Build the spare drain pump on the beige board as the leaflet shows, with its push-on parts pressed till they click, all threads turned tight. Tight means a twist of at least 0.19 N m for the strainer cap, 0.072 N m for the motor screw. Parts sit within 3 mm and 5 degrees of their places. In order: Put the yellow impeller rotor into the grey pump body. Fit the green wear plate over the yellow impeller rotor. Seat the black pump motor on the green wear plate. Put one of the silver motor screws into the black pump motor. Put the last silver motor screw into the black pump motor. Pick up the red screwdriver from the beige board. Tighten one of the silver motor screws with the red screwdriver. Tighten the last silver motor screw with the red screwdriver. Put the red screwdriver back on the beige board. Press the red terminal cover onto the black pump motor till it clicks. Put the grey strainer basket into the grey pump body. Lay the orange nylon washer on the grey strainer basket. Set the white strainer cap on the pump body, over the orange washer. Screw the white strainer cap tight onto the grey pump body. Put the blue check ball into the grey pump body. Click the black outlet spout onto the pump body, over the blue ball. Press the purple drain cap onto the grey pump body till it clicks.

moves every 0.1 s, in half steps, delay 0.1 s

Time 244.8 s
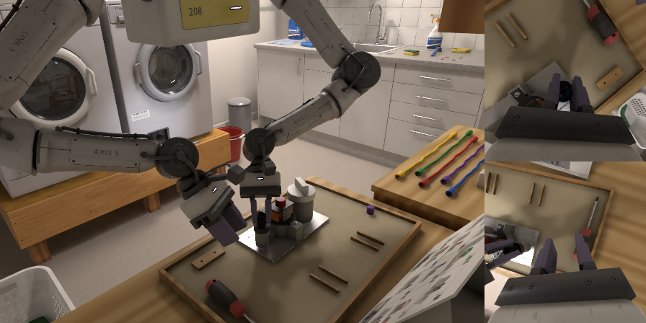C526 R494605380556580478464499407034e393542372 L508621412499577436400501502020e575554477

L500524500
L500528500
hold
L500520500
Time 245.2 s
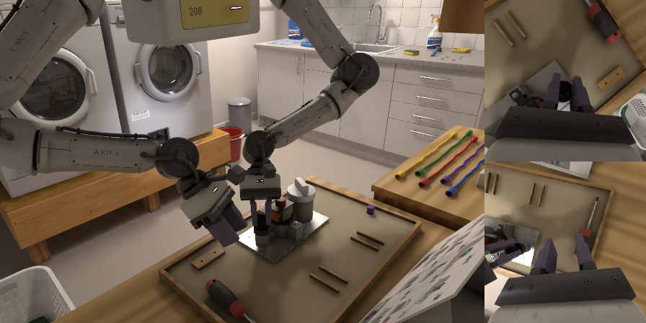C526 R495605380556580478464499407034e393542372 L508622411499576436400500502020e574555477

L500520500502500501500
hold
hold
L500514500
L500510500
L500504500
L500498500
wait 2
L500498500500500500510
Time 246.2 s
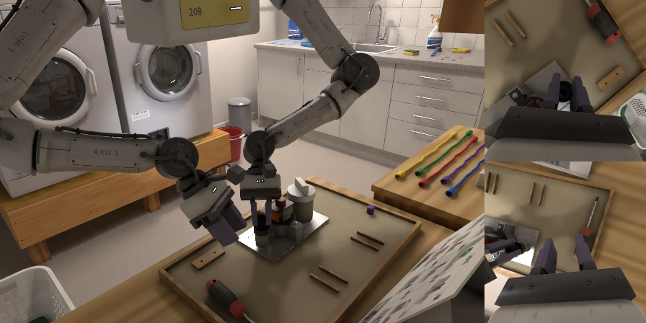C526 R494605380556580478464499407034e393542372 L508622411499576436400500502020e575554477

L500498500500500500509
hold
hold
hold
hold
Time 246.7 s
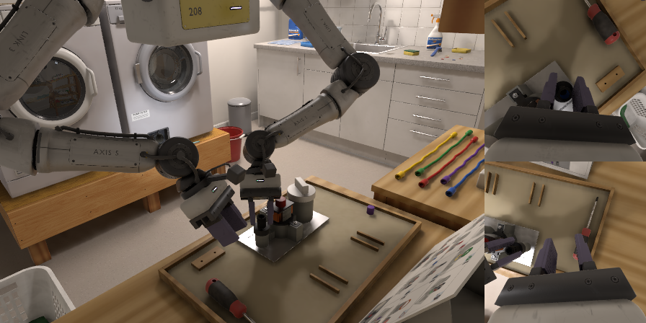C526 R494605380556580478464499407034e393542372 L508622411499576436400500502029e575554477

hold
hold
L502472501
L509444503502496501500
L540440514509480505500
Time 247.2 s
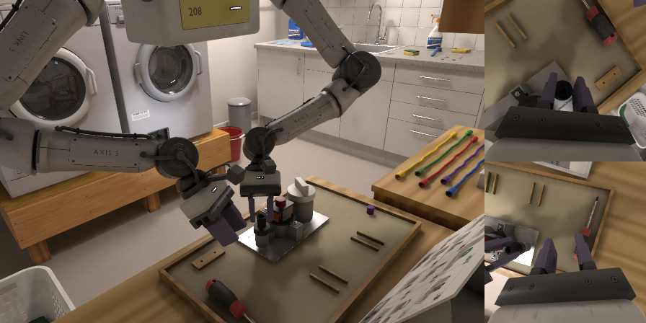C526 R494605380556580478464499407034e393542372 L509616412499577436400500501029e577552477

L568454529515462512500
L592476539518448515500
L601494545520442516500
L604504548522440516500
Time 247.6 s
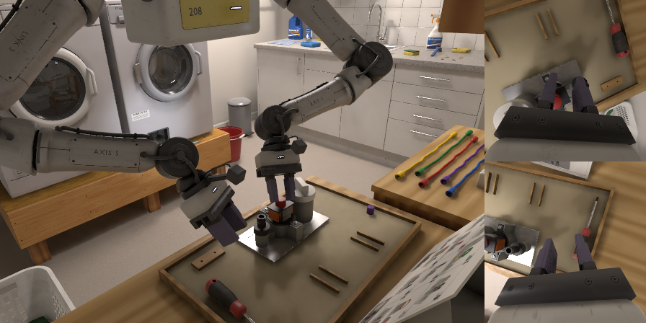C526 R494605380556580478464499407034e393542372 L526610419511585448406492467029e586549487

L606504548519440517500
L607504547517440512500
L606502548516438510500
L604502548511436504500e526482552
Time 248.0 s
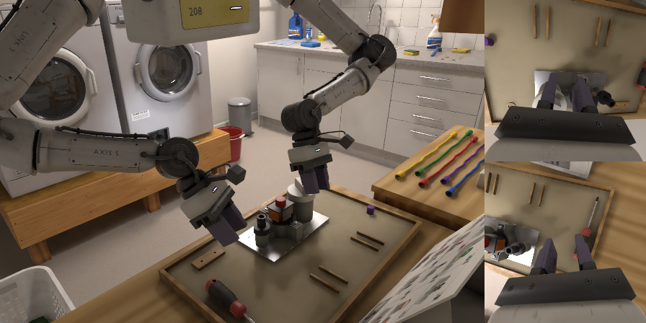C526 R494605380556580478464499407034e393542372 L548611429521592467431490429029e593546501

L607500547509436499500e521484548
L605500546508436494500e516486544
L604504548510436495500
L598518546508440496500
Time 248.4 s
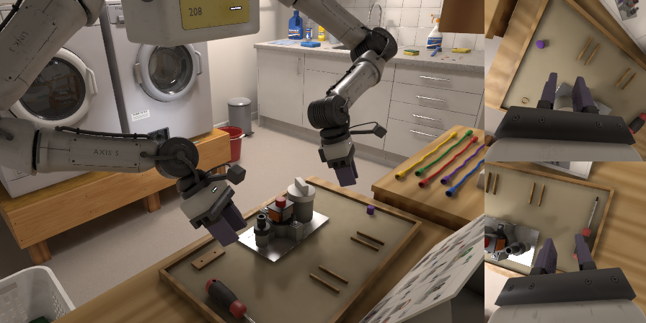C526 R494605380556580478464499407034e393542372 L571611440534593486471496404029e597542511

L586536539508446496500
L553564525505466498500
L520584509
L501578503500498500500
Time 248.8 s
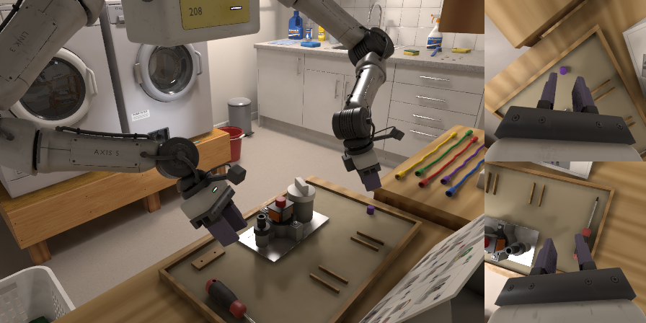C526 R494605380556580478464499407034e393542372 L583623445537593499497500400029e595546514

L498556499
L501528498
L498510499
hold
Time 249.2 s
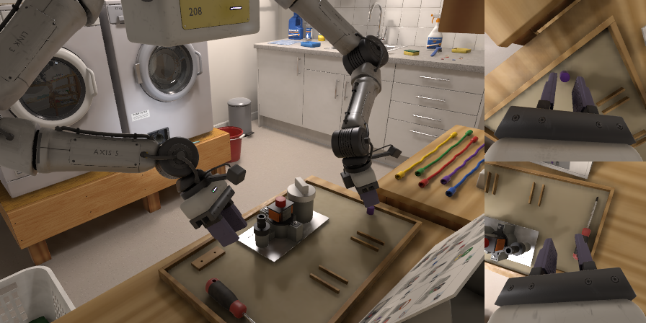C526 R494605380556580478464499407034e393542372 L583631445537593499497500400029e592549512

hold
L502516501
L506532500
L504536499
